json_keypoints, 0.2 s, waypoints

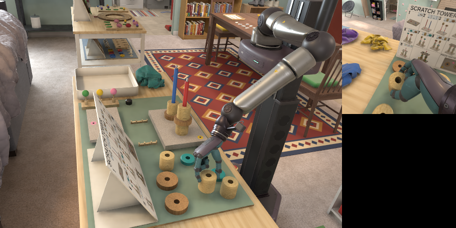R 490 426 101, 0 47 -88, 100 -1 0, 34, tips 15 13 125, 15 79 126, 6 44 66, -10 40 59, -21 39 54. Base. Camera 881 1063 773, -30 -81 -51, -95 31 8
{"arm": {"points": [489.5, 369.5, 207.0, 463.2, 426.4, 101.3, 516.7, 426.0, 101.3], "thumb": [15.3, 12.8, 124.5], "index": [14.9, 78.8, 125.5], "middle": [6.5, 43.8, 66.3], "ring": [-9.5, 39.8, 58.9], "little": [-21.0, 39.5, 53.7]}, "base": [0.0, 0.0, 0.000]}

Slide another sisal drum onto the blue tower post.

{"arm": {"points": [489.5, 370.3, 274.4, 470.7, 426.3, 168.2, 509.1, 426.0, 168.1], "thumb": [16.2, 26.7, 123.2], "index": [16.3, 65.4, 124.2], "middle": [6.5, 43.8, 65.2], "ring": [-9.6, 40.4, 57.8], "little": [-21.0, 40.4, 52.6]}, "base": [-0.4, 0.2, 0.000]}
